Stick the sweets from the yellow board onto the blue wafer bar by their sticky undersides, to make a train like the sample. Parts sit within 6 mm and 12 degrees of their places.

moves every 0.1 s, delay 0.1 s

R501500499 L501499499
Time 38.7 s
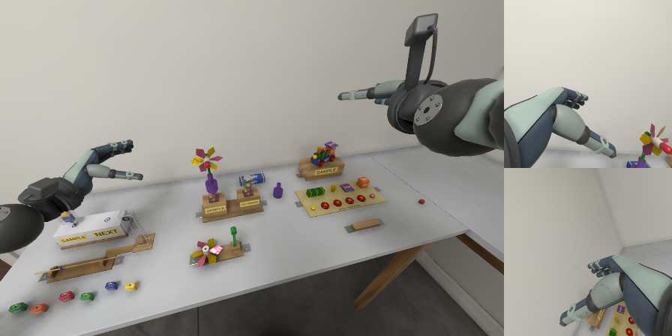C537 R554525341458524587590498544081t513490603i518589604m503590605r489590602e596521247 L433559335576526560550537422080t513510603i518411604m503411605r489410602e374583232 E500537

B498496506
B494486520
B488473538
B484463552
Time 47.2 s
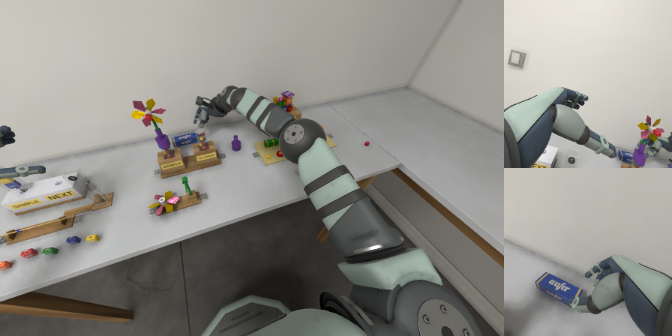C548 R449603393443579477463500593029t513511605i512567605m505537563r492533555e527561320 L400554307551526582574536443080t513510603i518411604m503411605r489410602e380579190 E480548

R493500495
R496500497
R499499498
hold
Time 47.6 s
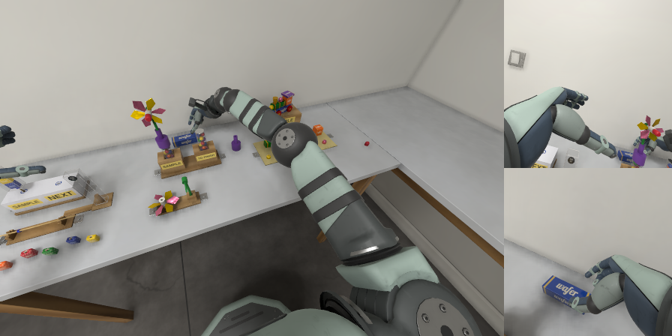C548 R445603391443579477463500593029t513511605i512567605m505537563r492533555e523562319 L400554307551526582574537443080t513510603i518411604m503411605r489410602e380579190 E480548

hold
hold
hold
R495508496
R489516494
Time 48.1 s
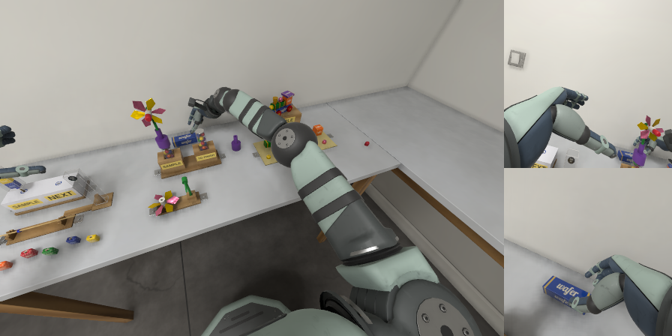C548 R445603391443579478463500593029t513511605i512567605m505537563r492533555e523562318 L400554307551526582574537443080t513510603i518411604m503411605r489410602e380579190 E480548

R487518493
R490514495
R494511496
R498508497
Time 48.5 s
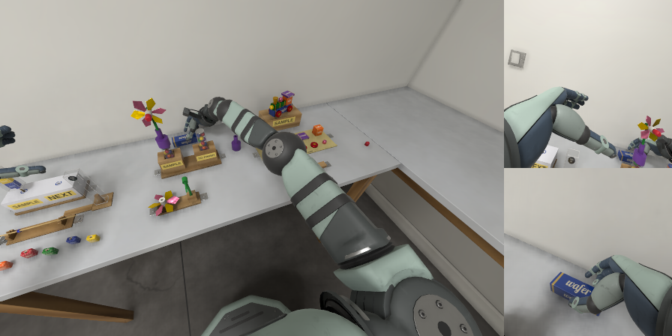C548 R439610389443579477463500593029t513511605i512567605m505537563r492533555e518567317 L400554307551526582574536443080t513510603i518411604m503411605r489410602e380579190 E480548

R500505498
R502505498
R502503498
hold
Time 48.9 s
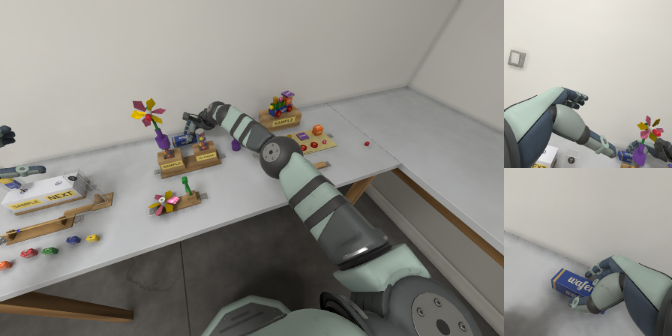C548 R439613389443579477463500593029t513511605i512567605m505537563r492533555e517569317 L400554307551526582574537443080t513510603i518411604m503411605r489410602e380579190 E480548

hold
Rt500502500i500498500
Rt500505500i500495500
Rt500505500
Rt500505500i500495500
Rt500504500i500495500
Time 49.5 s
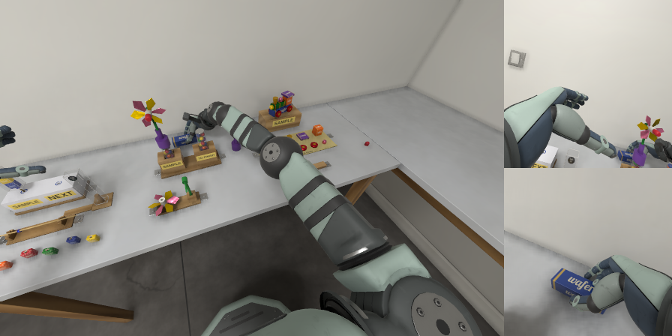C548 R439613389443579477463500593023t513515605i512564605m505537563r492533555e517569317 L400554307551526582574537443080t513510603i518411604m503411605r489410602e380579190 E480548

Rt500504500i500495500
Rt500504500i500495500
Rt500502499i501497499
Rt500508498i501492498m500500498r500501499
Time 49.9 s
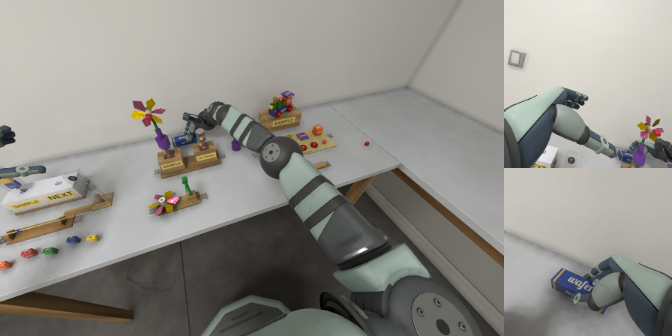C548 R439613389443579477463500593018t513518605i512559606m505537563r492533555e517569317 L400554307551526582574537443080t513510603i518411604m503411605r489410602e380579190 E480548

Rt501514496i502486496m500500497r500500497
Rt501516496i502485496
R502496498i502485496m500500497r500500498
R502491498r500500498
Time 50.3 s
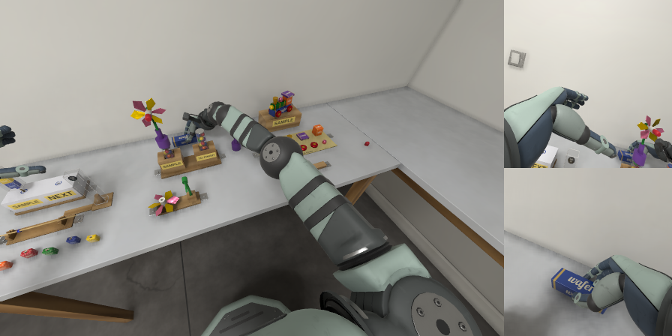C548 R439613389443579477463500593016t513519604i513558605m505537560r492534553e517569317 L400554307551526582574537443080t513510603i518411604m503411605r489410602e380579190 E480548

R504483499t501513497i501488497m500500497r500500498
R507477498t501508499i501493499r500500498
R520471497t501506499i501494499m500500497r500500498
R534467495r500501498
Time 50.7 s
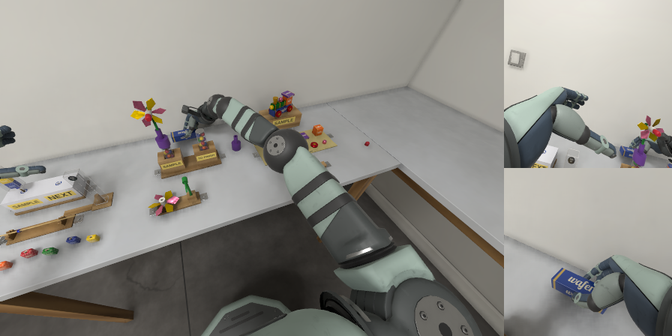C548 R440606389443579477463500593016t513519604i513559605m505537557r492534550e519565317 L400554307551526582574536443080t513510603i518411604m503411605r489410602e380579190 E480548

R543464493t501507499i501492498m500500498
R545464493t500506499i500493499
R544465493m500501499r500501499
R543466494
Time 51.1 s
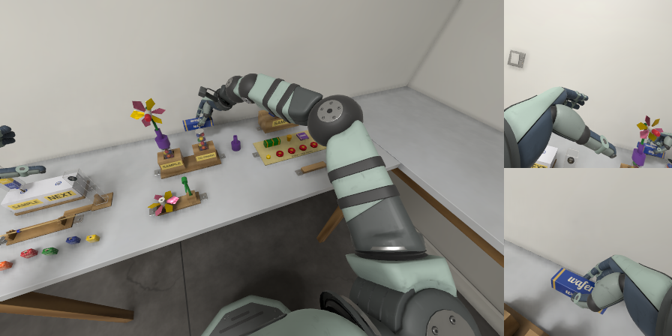C548 R457591387442579478463499593017t513519604i512558605m505537554r492535549e538548319 L400554307551526582574537443080t513510603i518411604m503411605r489410602e380579190 E480548

R539469494t501509498i502492498
R535473495t501507499i502493498e527488493
R526479496e518493495
R517486498
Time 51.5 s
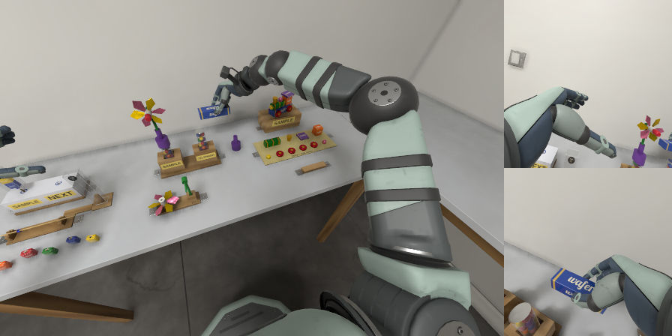C548 R473579385442579478463500593017t513519604i513558605m505538554r492535548e553539316 L400554307551526582574537443080t513510603i518411604m503411605r489410602e380579190 E480548

R510492498i500494499
R507496499 L501499499
R504497499
hold
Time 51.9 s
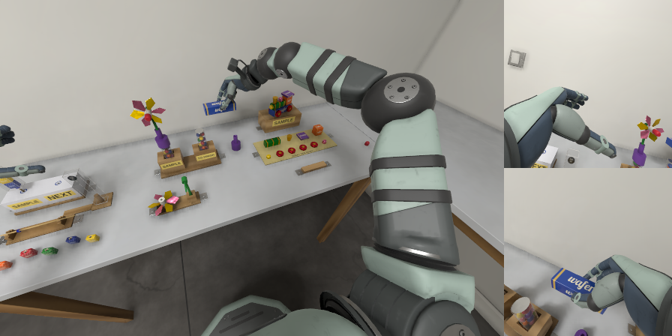C548 R477576385443579477463500593017t513519604i512559605m505538554r492535548e557538314 L400554307551526582574537443080t513510603i518411604m503411605r489410602e380579190 E480548

hold
hold
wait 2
B499495500
B498486500
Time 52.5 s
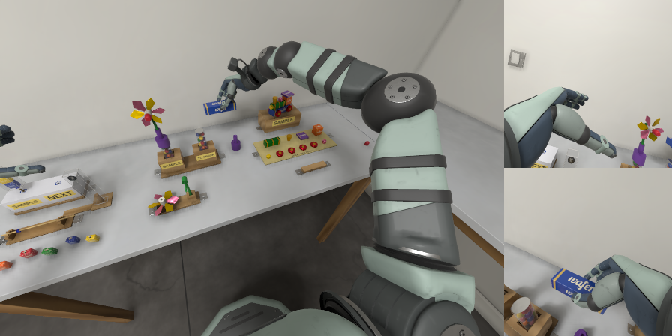C548 R477575385443579477463500593017t513519604i512559605m505538554r492535548e557538314 L400554307551526582574537443080t513510603i518411604m503411605r489410602e380579190 E480548

B497475501
B496465501
B495456501
B493449501
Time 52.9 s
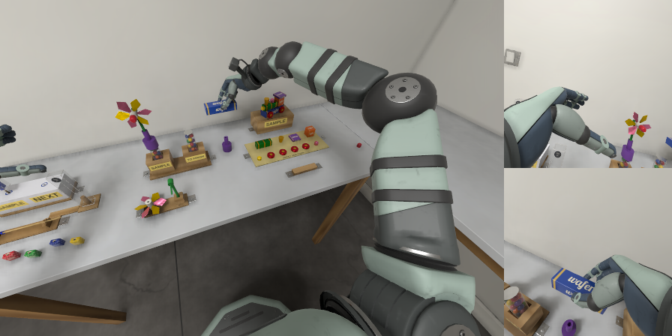C548 R477575385443579477463500593017t513519604i512559605m505538554r492535548e556538314 L401554307551526582574537443080t513510603i518411604m503411605r489410602e378578190 E480548

B492443501
B492437501
B492433501
B492432501
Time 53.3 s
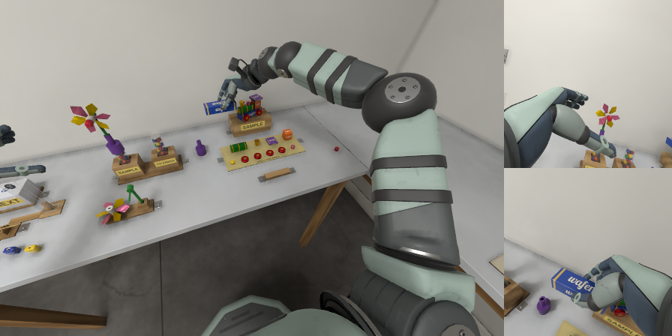C548 R477575385443579477463500593017t513519604i512559605m505538554r492535548e554538314 L401554307551525582574537443080t513510603i518411604m503411605r489410602e377579190 E480548

B491431501
B491432502
B492434502
B493440501
